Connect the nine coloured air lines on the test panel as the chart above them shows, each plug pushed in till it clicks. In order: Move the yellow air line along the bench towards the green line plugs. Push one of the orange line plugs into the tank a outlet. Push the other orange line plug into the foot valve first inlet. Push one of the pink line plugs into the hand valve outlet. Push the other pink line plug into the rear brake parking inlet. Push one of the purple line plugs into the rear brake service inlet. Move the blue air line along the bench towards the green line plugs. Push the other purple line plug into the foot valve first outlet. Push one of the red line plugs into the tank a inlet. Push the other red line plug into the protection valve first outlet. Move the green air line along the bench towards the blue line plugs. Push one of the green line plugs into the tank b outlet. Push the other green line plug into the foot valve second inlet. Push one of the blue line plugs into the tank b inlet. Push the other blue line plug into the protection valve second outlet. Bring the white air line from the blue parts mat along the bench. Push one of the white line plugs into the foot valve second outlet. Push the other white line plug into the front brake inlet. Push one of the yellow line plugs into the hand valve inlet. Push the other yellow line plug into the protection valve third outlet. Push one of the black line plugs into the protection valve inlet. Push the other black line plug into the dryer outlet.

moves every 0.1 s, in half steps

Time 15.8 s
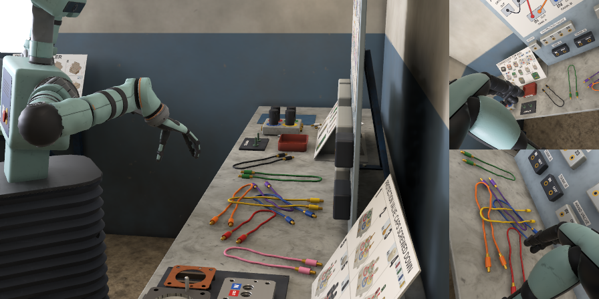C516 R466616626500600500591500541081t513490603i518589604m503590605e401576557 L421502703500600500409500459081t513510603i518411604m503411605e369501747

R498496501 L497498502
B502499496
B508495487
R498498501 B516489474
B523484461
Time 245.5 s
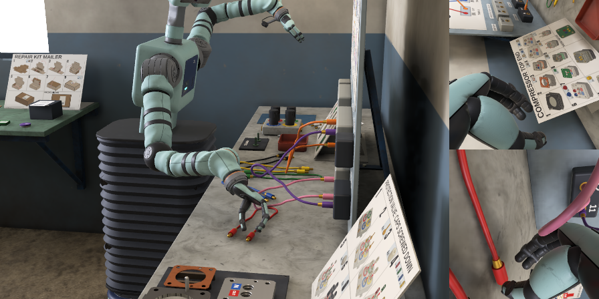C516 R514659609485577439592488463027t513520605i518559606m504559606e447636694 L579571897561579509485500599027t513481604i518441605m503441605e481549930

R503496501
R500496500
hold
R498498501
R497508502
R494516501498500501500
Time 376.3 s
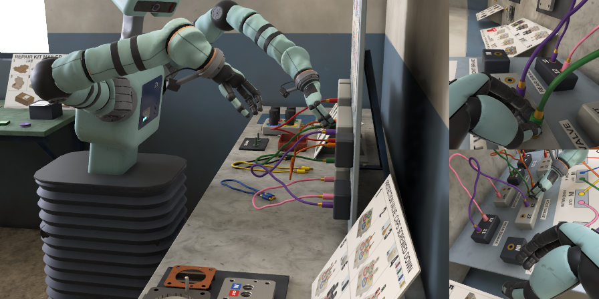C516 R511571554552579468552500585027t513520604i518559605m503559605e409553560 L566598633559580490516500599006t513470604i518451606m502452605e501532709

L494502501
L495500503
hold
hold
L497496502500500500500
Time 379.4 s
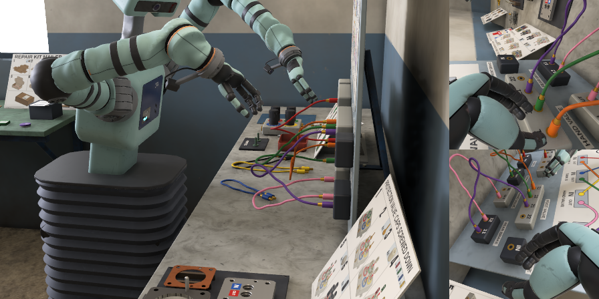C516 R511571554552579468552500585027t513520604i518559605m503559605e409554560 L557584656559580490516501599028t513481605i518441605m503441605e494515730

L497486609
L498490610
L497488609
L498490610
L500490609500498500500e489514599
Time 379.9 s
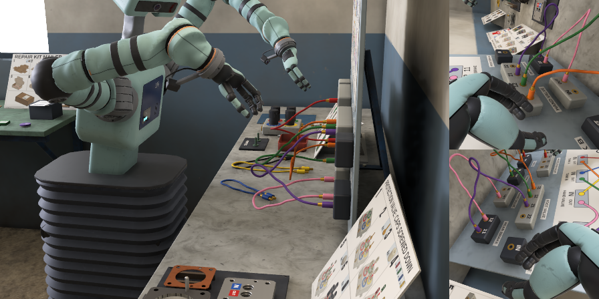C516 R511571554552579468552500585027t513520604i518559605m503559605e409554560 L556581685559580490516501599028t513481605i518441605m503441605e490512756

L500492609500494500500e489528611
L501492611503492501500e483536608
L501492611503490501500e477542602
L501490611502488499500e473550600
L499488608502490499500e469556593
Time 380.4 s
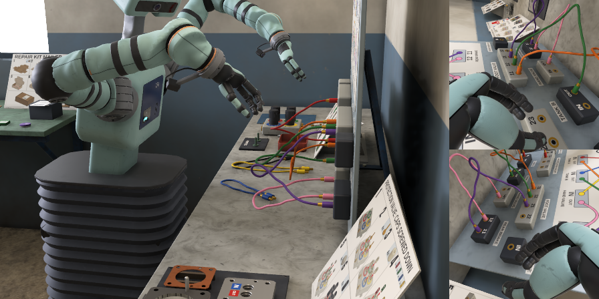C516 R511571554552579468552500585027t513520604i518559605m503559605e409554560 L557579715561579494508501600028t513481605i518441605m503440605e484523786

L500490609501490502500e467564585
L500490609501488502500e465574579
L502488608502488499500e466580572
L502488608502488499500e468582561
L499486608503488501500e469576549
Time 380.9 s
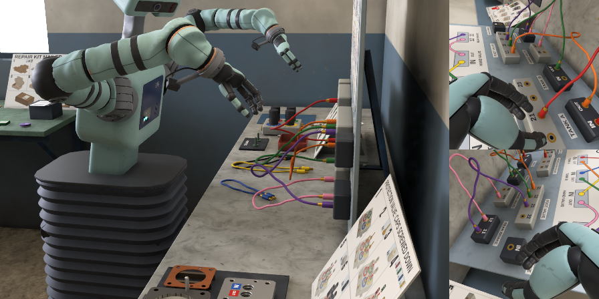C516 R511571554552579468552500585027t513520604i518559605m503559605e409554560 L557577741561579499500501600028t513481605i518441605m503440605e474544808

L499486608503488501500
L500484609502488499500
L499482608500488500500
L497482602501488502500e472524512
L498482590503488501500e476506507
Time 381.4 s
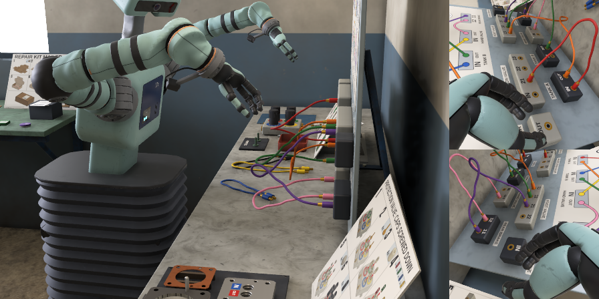C516 R511571555552579468552500585027t513520604i518559605m503559605e409554560 L556573772561579506488501599028t513481605i518441605m503440605e465558816

L499486568e489506504
L498488543502494499500e497506502
L497492523
L496498509
hold
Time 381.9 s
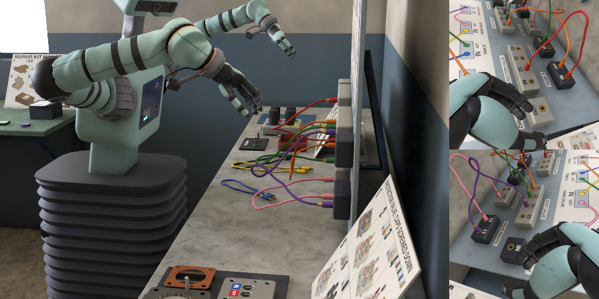C516 R511571554552579468552500585027t513520604i518559605m503559605e409553560 L556571781561579509485500599028t513481605i518441605m503440605e462560817

L498496501
hold
B500502500
B500509500
B500518500
B500527500
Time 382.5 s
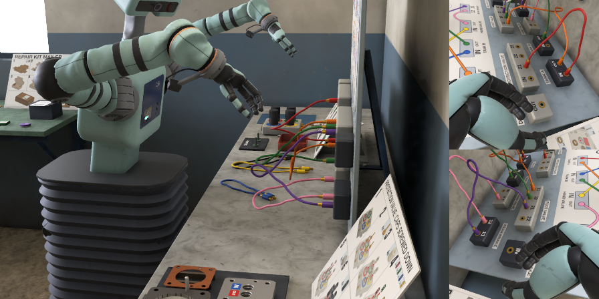C516 R511572557552579469552499585027t513520604i518559605m503559605e410553564 L557570783561579509485500599028t513481605i518441605m503440605e463560820

B500535500
B499542500
B499549499
B500555499
B500560500
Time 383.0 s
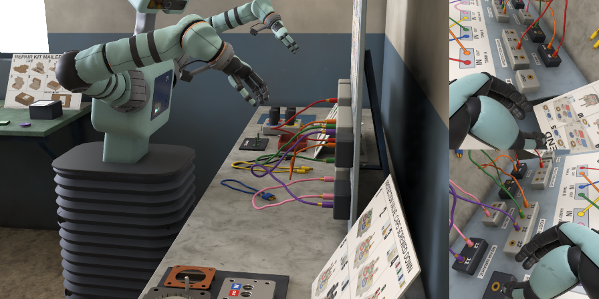C516 R517571585552579468552500585027t513520604i518559605m503559605e414553588 L563571811561579509485500599028t513481605i518441605m503440605e468560844

B499563500
B499566500
B499568500
B499568500
B499568499
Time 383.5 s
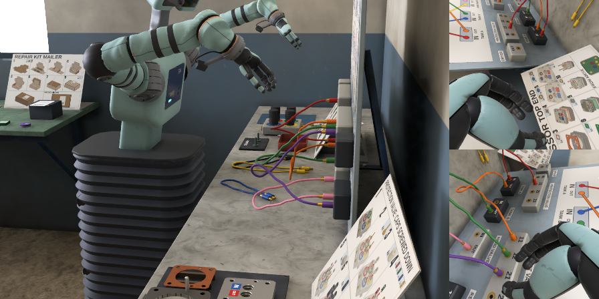C516 R523571618552579468552500585027t513520604i518559605m503559605e421554624 L569571845561579509485500599028t513481605i518441605m503440605e475560880

B500566499
B500563500
B499558500
B499553500
B500547500
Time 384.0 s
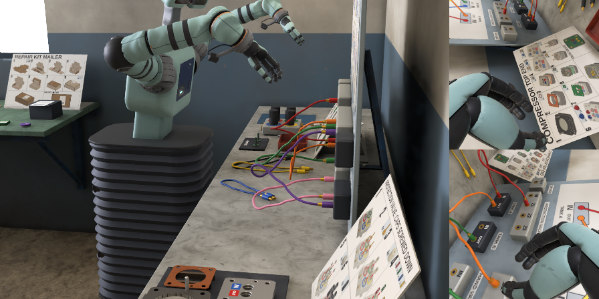C516 R531570654552579468552500585027t513520604i518559605m503559605e428554657 L577572881561579509485501599028t513481605i518441605m503440605e482560913

B500540500
B499532500
B499524500
B500515499
B500506499
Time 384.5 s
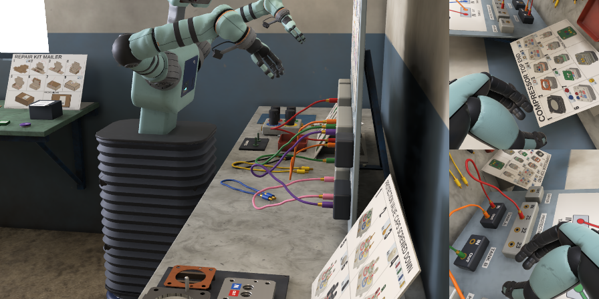C516 R533570668552579468552500585027t513520604i518559605m503559605e431554673 L580572894561579508486501599028t513481605i518441605m503440605e486560929

hold
hold
hold
hold
hold
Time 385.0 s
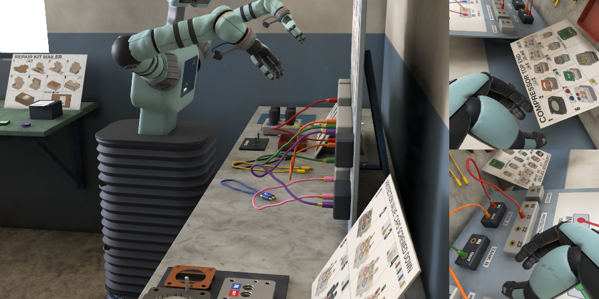C516 R533571667552579468552500585027t513520604i518559605m503559605e431553673 L580571893561579509486500599028t513481605i518441605m503440605e486560929

hold
hold
hold
Re504510495
hold
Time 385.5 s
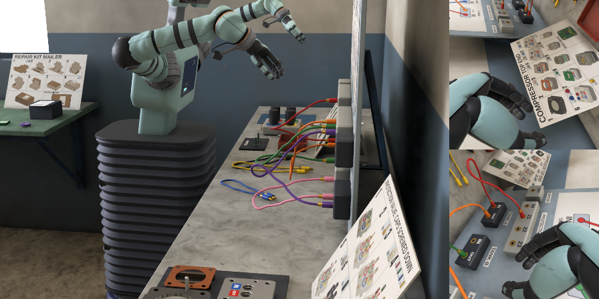C516 R533571667552579468552500585027t513520604i518559605m503559605e431554672 L579571893561579509486500599028t513481605i518441605m503440605e486560929

R498498504t500502500i500498500m500498500
R496510505t500503500i500497500m500499500e496510498
R494522506t500501500i500498500m500499500
R493546511t500504499i500497499m500499499
R489574516t501511497i500493498m500496499
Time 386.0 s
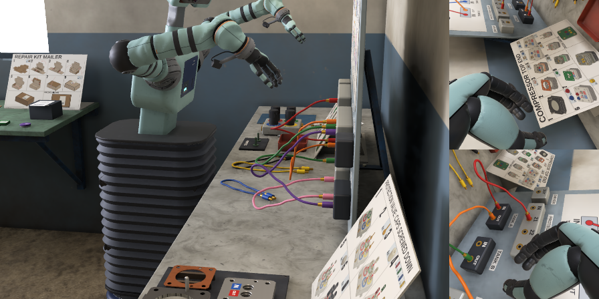C516 R532579669552579468553500585021t513523604i518555605m503557605e429557672 L580571893561579509486500599028t513481605i518441605m503440605e486560929

R489586516t500501500i500499500m500499500
R489588516t500505499i500496499m500498500
R490590515502502499500t499494502i500504501m500501501
R492592514503504498500
R492590514503508498500t500495501e499510498
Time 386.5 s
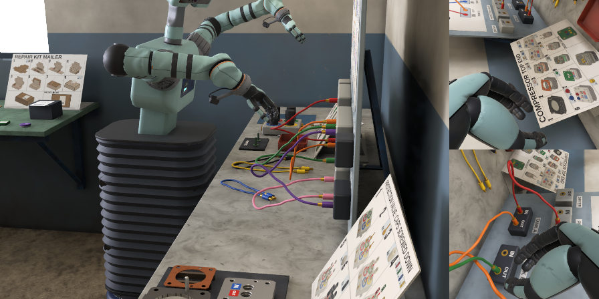C516 R530603673552579468554499584019t512524604i518555605m503556605e425559673 L579571893561579509486500599028t513481605i518441605m503440605e486560929

R490590515502510496500
R487590517504510495500
R485590518504510495500
R483588522502510496500
R480582528502508496500
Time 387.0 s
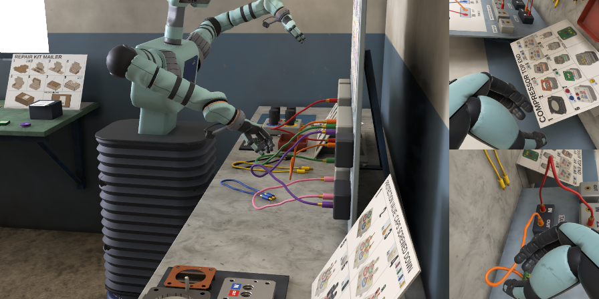C516 R527631678552578465562493578022t513522604i518556605m503556605e427560672 L580571893561579509486500599028t513481605i518441605m503440605e486560929

R482560525502506496500
R485536514502506499500
R486526511502504499500
R489524516501502497500e524488497 Le502498499
R491524517501502497500e536478495
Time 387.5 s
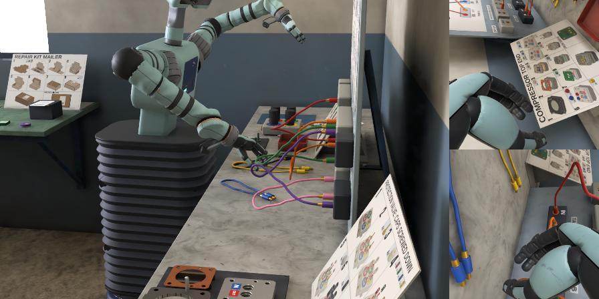C516 R523641682552577463566492575022t513522604i518556605m503556605e431562671 L579571893561579509485500599028t513481605i518441605m503440605e486561929

R489522521503502498500
R483538522502506499500
R478548525501508497500
R482542520501506497500e542508492
R490526511502502499500
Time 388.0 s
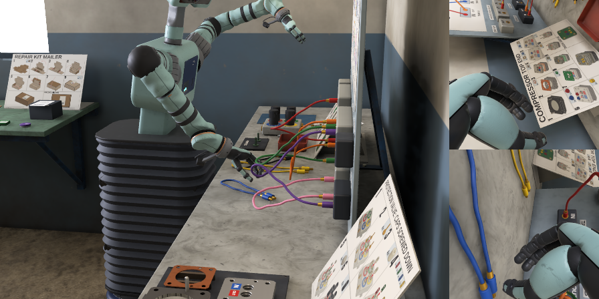C516 R519653688552577463569488571022t513522604i518556605m503556605e442560669 L580571893561579509486500599028t513481605i518441605m503440605e486560929

R495512503
hold
R498498501
hold
hold
hold
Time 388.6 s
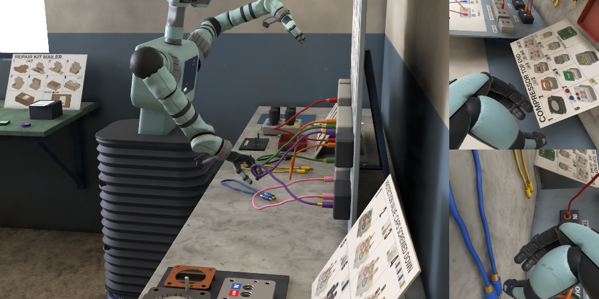C516 R519654688552577463569488572022t513522604i518556605m503556605e444561669 L580571893561579509486500599028t513481605i518441605m503440605e486560929

R499512498
R498528497e527516495
R498534497e527526495
R497532499e523526496
R497524499
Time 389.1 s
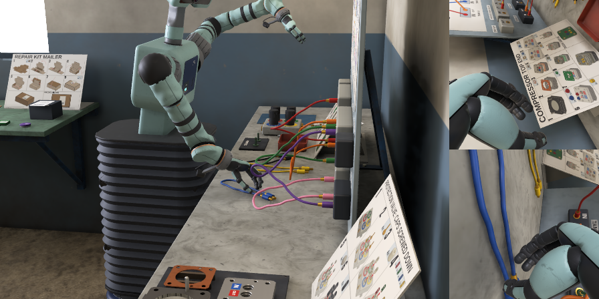C516 R519662688552577463569488572022t513522604i518556605m503556605e449565668 L580571893561579509486500599028t513481605i518441605m503440605e486560929

R497516502
R498510501
R497506499e502512499
hold
hold
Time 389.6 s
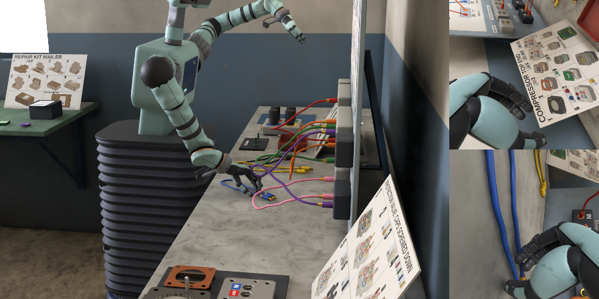C516 R519664688552577463569488571021t511523604i517556605m503556605e451568668 L580571893561579509486500599028t513481605i518441605m503440605e486560929

R500498500
Rt502499501
Rt501501501i500498500m500497500
Rt501504500i500496500m500495500
Rt501505500i500496500m500495500
Rt501506500i500495500m500495500
Ri500495500m500495500
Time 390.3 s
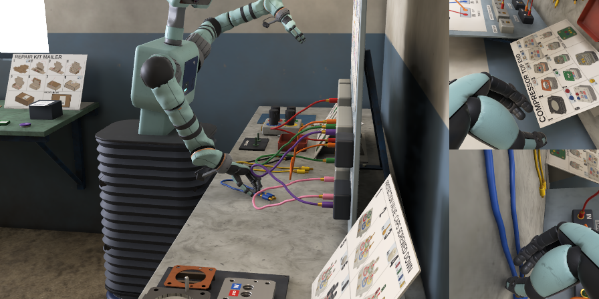C516 R519664688552577463569488572013t512527604i517553605m503551605e451568668 L580571893561579509486500599028t513481605i518441605m503440605e486560929

Rt501505500i500495500m500495500
Rt501505500i500494500m500495500
Rt500505500i500493500m500494500
Rt500505500i501492499m500494500
Rt500505500i501491499m500494500
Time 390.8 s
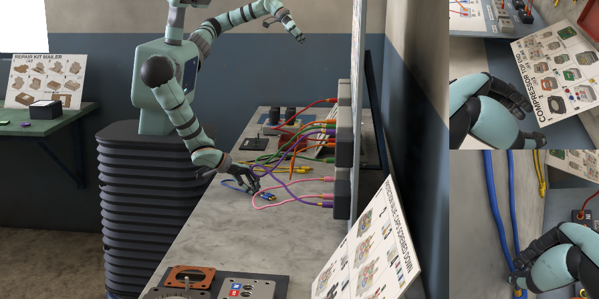C516 R519664688552577463569488572001t513532605i517548607m503543606e451568668 L579571893561579509486500599028t513481605i518441605m503440605e486560929

Rt500506500i500490498m500495500
Rt500508499
Rt500507498i499492498m500498499
Rt500512496i499488496m501496498
Rt501516495i499485495
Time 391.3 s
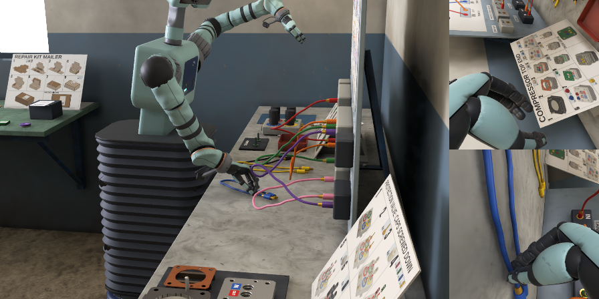C516 R519664688552577463569488571000t513533606i518547607m503539606e451568668 L579571893561579509486500599028t513481605i518441605m503440605e486560929

Rt501518495i499486495m501496498
hold
Rt500517494m500497498
R497504499501500502500
hold
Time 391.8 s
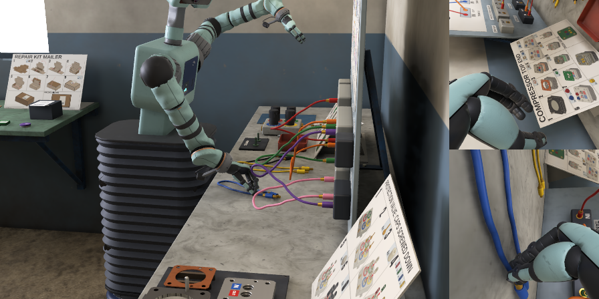C516 R520664688552577463569487571000t514534606i519546607m504536604e451568668 L579571893561579509486500599028t513481605i518441605m503440605e486560929

Rt500517494
Ri497486495
R496502498
R496492498500500500500
R496476498
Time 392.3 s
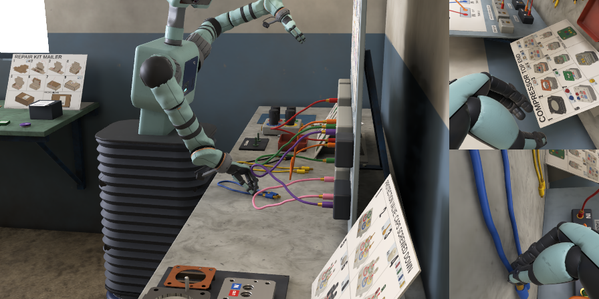C516 R519664688552577463569488571000t512534606i517546606m504536604e450567668 L580571893561579509486500599028t513481605i518441605m503440605e486560929

R493466497500504500500t501516495
R488464495500508500500t501512497i501489497m500499500
R482468490500514500500t501511497
R477472485500520500500
R474484483500524500500
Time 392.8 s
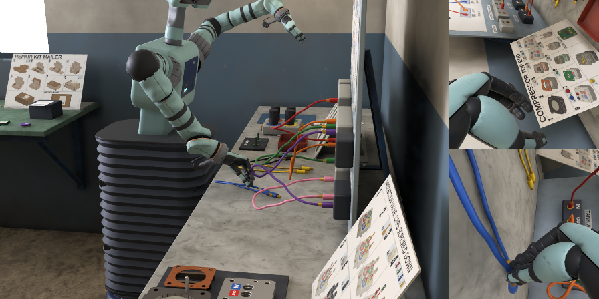C516 R516655685547577458576488563000t514534606i519545606m504536605e440563669 L579571893561579509486500599028t513481605i518441605m503440605e486560929

R471496482499524498500
R471508482499522498500
R474518483500522500500
R481526488500516500500
R487530494500510500500e525520492
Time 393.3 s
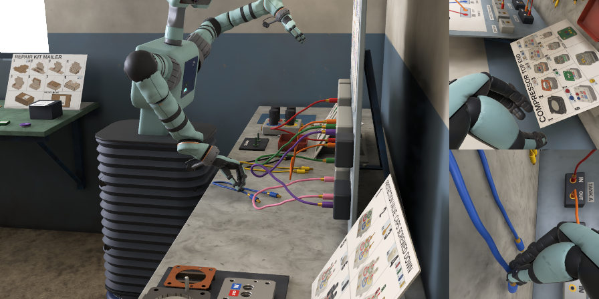C516 R509658681539577450587488548000t514534606i519545606m504536605e441564669 L579571893561579509486500599028t513481605i518441605m503440605e486560929

R493526497500506500500e522522494
R496520500
R498510501
hold
R498498501
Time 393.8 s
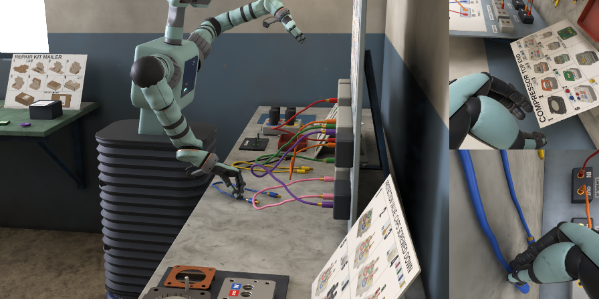C516 R508664680537577448589487545000t514534606i519545606m504536605e444567668 L580571893561579509486500599028t513481605i518441605m503440605e486560929

hold
hold
hold
Rt499509497i498492497m500502500
Rt499500499i500503500m499509501
Rt499490499i499512501m499516502
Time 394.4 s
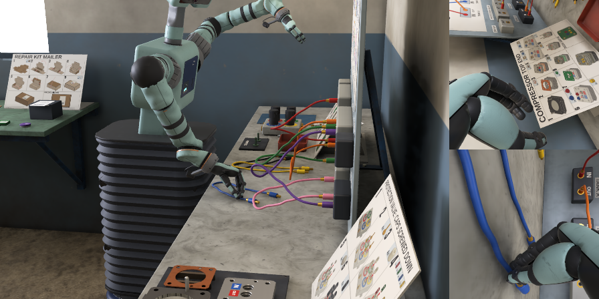C516 R508664680537577448589487545000t513533606i518545606m504537605e444567668 L580571893561579509486500599028t513481605i518441605m503440605e486560929

Rt499486498i500515500m500521500
Rt500486498i499517499
Rt500492499m500509499
Rt500497500i500503498m500503500
Ri500498499
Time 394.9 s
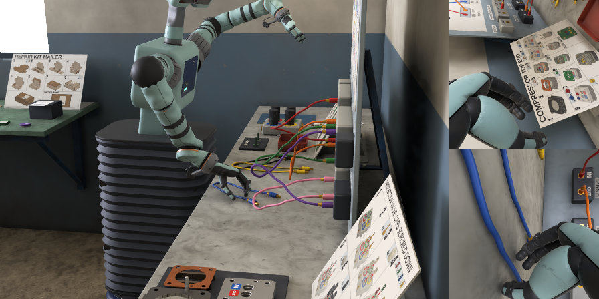C516 R508664680537577448589488545028t512519604i518560605m503559605e444567668 L580571893561579509486500599028t513481605i518441605m503440605e486560929

hold
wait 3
R500494500
R498490501
R497482499
R499472498
